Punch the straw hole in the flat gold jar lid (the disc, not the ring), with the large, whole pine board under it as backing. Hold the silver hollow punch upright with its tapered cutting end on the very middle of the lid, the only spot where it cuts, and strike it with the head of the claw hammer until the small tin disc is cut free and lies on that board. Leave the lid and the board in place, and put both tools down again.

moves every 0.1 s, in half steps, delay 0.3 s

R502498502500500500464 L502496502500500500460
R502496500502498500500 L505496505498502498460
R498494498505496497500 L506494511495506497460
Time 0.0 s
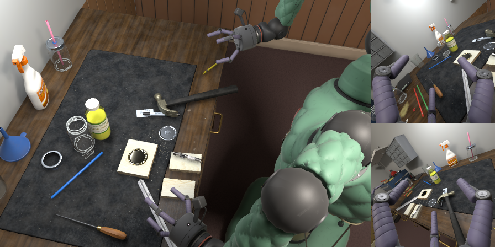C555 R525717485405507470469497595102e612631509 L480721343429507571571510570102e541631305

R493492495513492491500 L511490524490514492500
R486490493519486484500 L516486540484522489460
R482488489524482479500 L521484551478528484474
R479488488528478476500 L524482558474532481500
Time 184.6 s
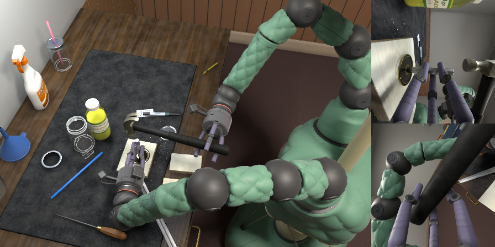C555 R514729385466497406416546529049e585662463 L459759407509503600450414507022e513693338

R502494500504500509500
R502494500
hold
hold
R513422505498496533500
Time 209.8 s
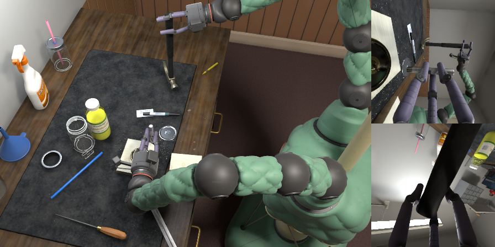C555 R480702497402518491520581445046e615648484 L470754418509503600450413507022e517683342

R502498502
hold
hold
hold
hold
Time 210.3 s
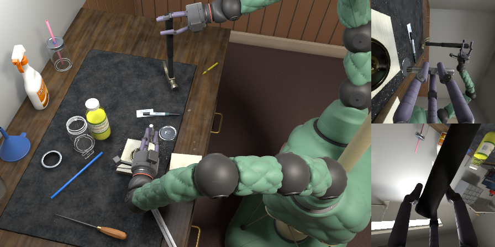C555 R480702497402519491520581445063e615648484 L470754418509503600450413507022e517683342

hold
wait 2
R506496499501494506500 L489496488
R507496496502488512500 L476496474
R511496494504482520500 L461496461
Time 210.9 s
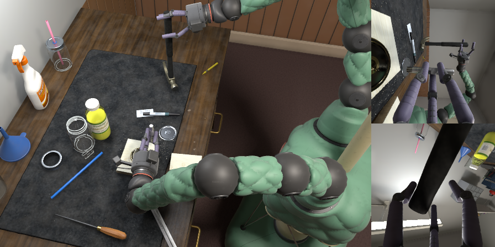C555 R480702497402518491520581445074e615648484 L470754418509503600450413507022e517683342

R511496494504478522500 L454496456
R513496493505478524500 L454496456
R511498494502478522500 L459496459
R509510496502484518500 L474496473
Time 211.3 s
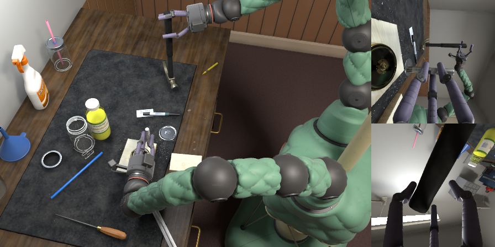C555 R481702497402510483518584449074e614650487 L465754413509503600450413507022e516686340

R508524498502490510500 L485496487
R504536499
R504542501500498502500
R502542502
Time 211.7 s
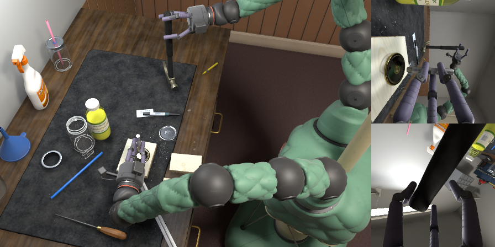C555 R482703496403501474514586452075e611654490 L459754408509503600450413507022e514689338

R502538502
R502526502
hold
hold
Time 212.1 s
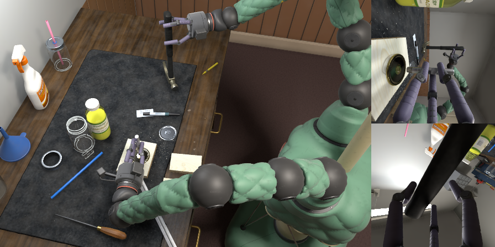C555 R482710496404500473514587452075e608657492 L459754408509503600450413507022e514689338

hold
hold
R500498498
R495496497500500500460
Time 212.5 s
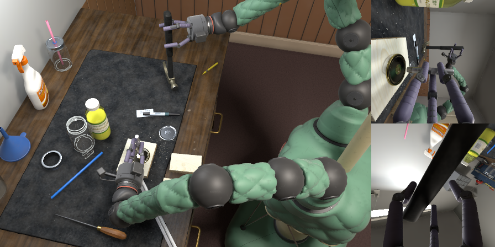C555 R482712496404500473513587452075e607658493 L459754408509503600450413507022e514689338

R495496497500500500460
R498496498500500500460
hold
hold
R504496501500500500460
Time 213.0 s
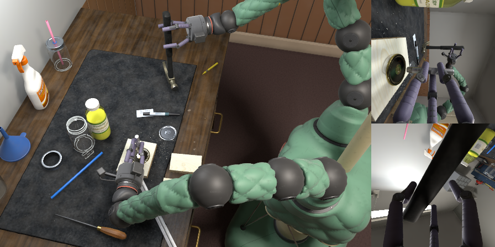C555 R481712496404500473514587452074e606658493 L459754408509503600450413507022e514689338

R504498499498500500460
R504498499500500500460
R502498500500500500460
R502498500500500500460
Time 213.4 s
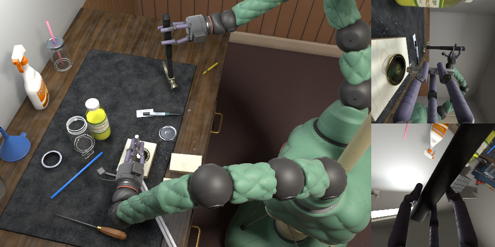C555 R481712496404500473514586452050e607658493 L459754408509503600450413507022e514689338

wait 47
R505488497502498502500
R509474492504498501500
R512452487509496502500
R516432480513494505500 L504494499
R521428463520488510500
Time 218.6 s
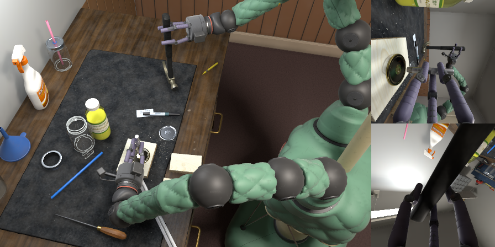C555 R481712495404500472514587452049e607658493 L459754408509503600450414507022e514689338

R525444444525484513500
R530458425528480519500
R533468412533476520500
R537472403535474522500
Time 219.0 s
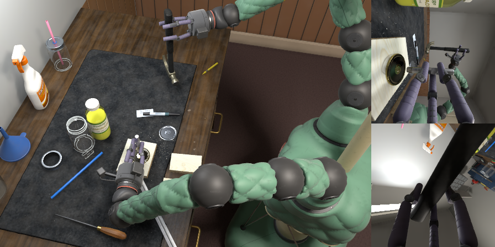C555 R484703490405500468513591461050e611653489 L459754408509503600450413507022e514689338

R537476403535474522500
R537478401537474523500
R537478401537474523500
R537478401537474523500
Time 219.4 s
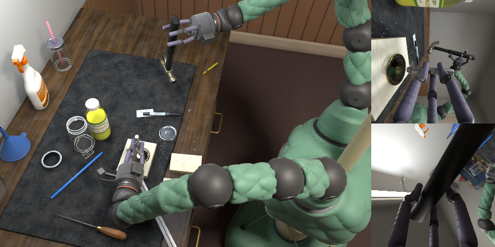C555 R489699475411497455506598480050e614650486 L459754408509503600450414507022e514689338

R539478402537474523500
R539478402537474523500
R540480404537476523500
R541486408536474525500
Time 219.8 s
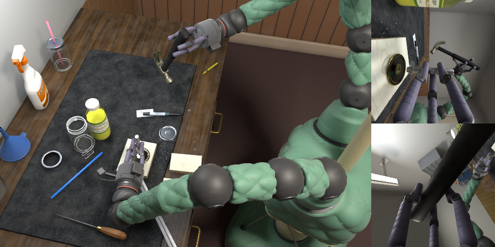C555 R494696459419496442496600499049e616648483 L459754408509503600450413507022e514689338

R542498416532472528500 L502498500
R546510425529470531500 L502502502
R548520433525470532500 L502506502
R550524437523470534500 L502508502
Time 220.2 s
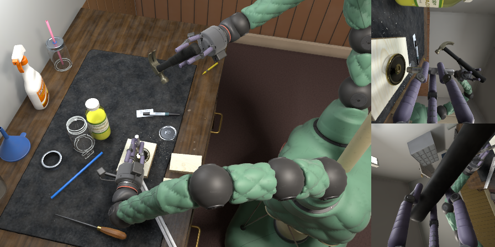C555 R500694444428498430482597516049e617646479 L459754408509503600450413507022e514689338

R551524439523470534500 L504510499
R551526439524470536500 L504510499
R551528439522470536500 L504512499
R549528439522470536500 L502510502
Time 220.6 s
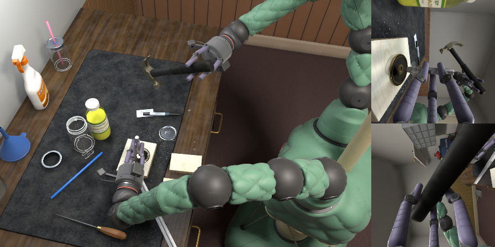C555 R508698433442496419462590522049e613648479 L459756408509503600450414507022e514690338

R549528439522470536500 L502510502
R549528439522470536500 L502508502
R547530440522472536500
R538538437518470537500
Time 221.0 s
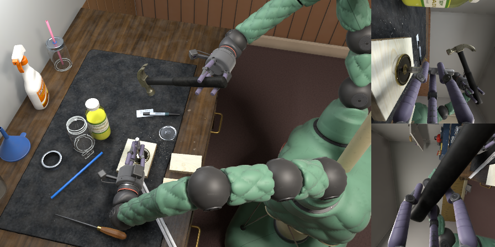C555 R515704422458496410443579523049e609650478 L459758408509503600450414507022e513692338

R525548432516470538500
R512558428512468538500 L502498500
R504564428510470539500
R502556438507476533500
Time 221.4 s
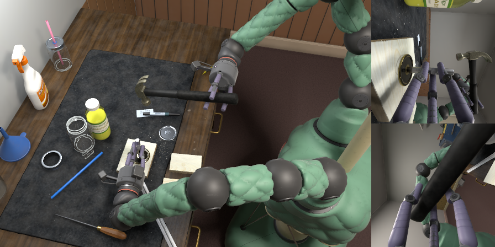C555 R522710412475498403426565518049e602652476 L459759408509503600450413507022e513693338

R501544453506482527500
R501524473
R502510487503496514500
hold
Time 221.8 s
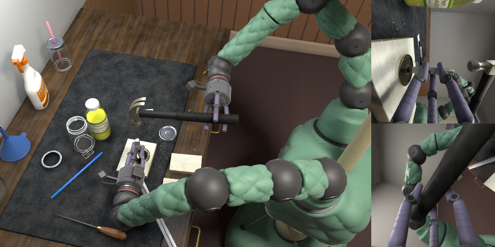C555 R522721401491499400415552507049e589659472 L459759408509503600450414507022e513693338

hold
R502494502500500510500
R502494502500500512500
hold
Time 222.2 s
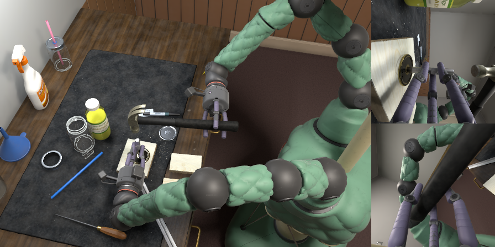C555 R522722400493500400414550506049e588660472 L459759408509503600450414507022e513693338

R502494500500500512500
hold
hold
R502496502502500510500
hold
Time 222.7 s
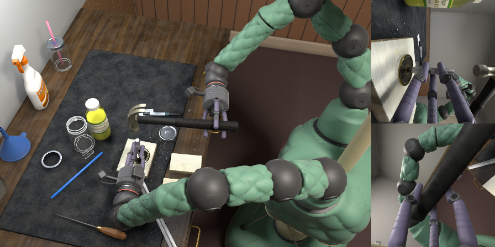C555 R521722400493499400412548506049e587661472 L459759408509503600450414507022e513693338

R502494502
R507464505498496523500
R513408514493490546500
R517364521489486567500
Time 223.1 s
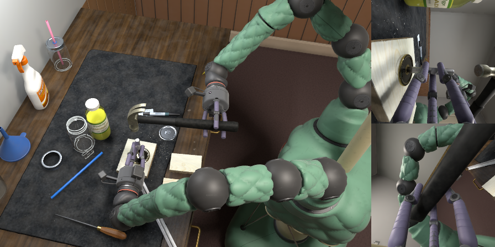C555 R521722400493500400412547506049e587661472 L459759408509503600450414507022e513693338

R519348525488484574500
R517370521488486564500
R513402516491488547500
R502512500497500507500
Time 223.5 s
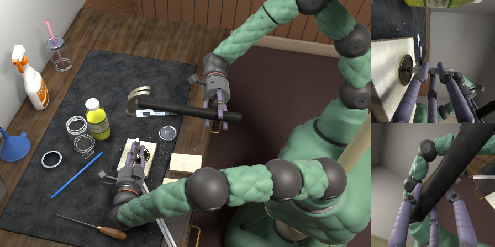C555 R523706402500494400402522499049e593656471 L459759408509503600450414507022e513693338

R489678476510516449500e429558510
R479818457519528400500e378614514
R478882449524532379500e353658509
R485832456522528398500e374660501
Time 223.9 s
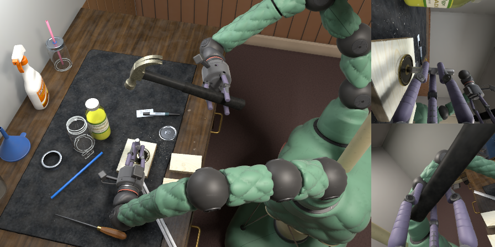C555 R523704403502493400401514497049e592656471 L459759408509503600450413507022e513693338

R493610485511510473500e455556499
R507406515496492489460
R519266533486482531460
R528226537482478553460
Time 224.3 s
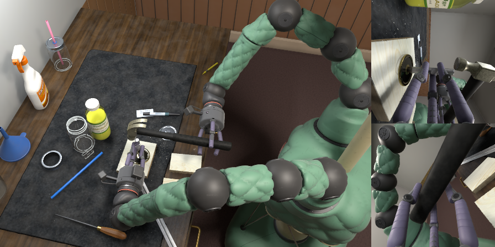C555 R518752396488504401413548513058e573677472 L459759408509504600450414508023e513692338

R535256530484480562490
R532296526486482560490 L502498502
R524342520488486549490
R517402513493492534500
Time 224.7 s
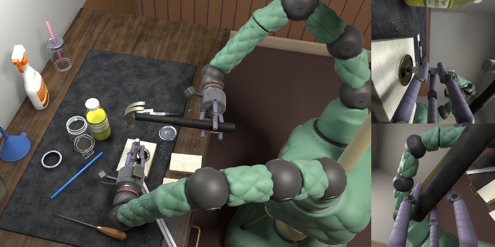C555 R521715401498495400404528500049e587659472 L459759408509503600450414507023e513693338

R500560492503506485500
R485732468516520429500
R476854454522530387500
R478888449526532376500
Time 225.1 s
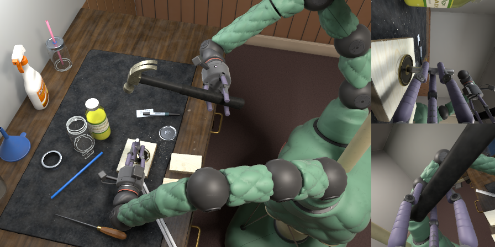C555 R524698403504491400401511495049e594654471 L459759408509503600450413507022e513693338

R489752467520520427500
R500530498506504478460
R508348521492492512460 L504498499
R517296521489488516460
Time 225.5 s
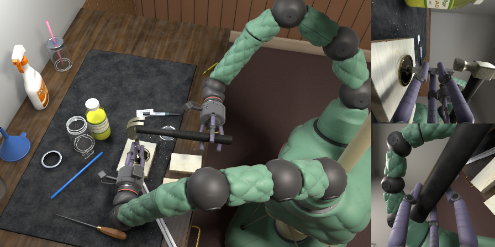C555 R519749396489504401414550512057e574676472 L459759408509504600449414508023e513693339

R525328511493492504460
R521402502498498498490 L504498501
R512452500498500498490
R504478501498500502490
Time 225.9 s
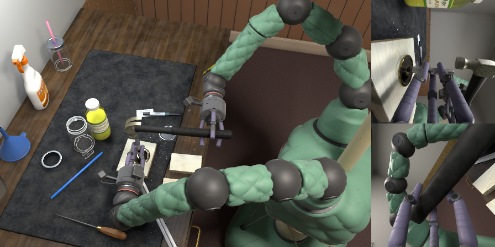C555 R521727399492500400412546507049e584663472 L459759408509503600450413507023e513693339

R502488502499500506500
hold
hold
hold
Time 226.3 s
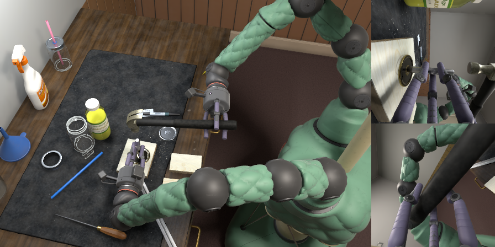C555 R522722399492499400414551506049e588660471 L459759408509503600450413507023e513693338

R502482502490500510500 L506498501501500506500
R505468503478500511500 L510498500500500512500
R505458503467500511500 L510498500500500512500
R507456503467500511500
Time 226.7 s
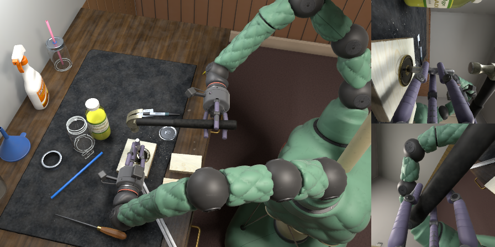C555 R522721399492498400414550506049e587660471 L459759408509503600451413507023e513693338

R507466503476500511500 L502498502500500498500
R504478501 L498494500498500490500
L498486500498500488500
L498478500
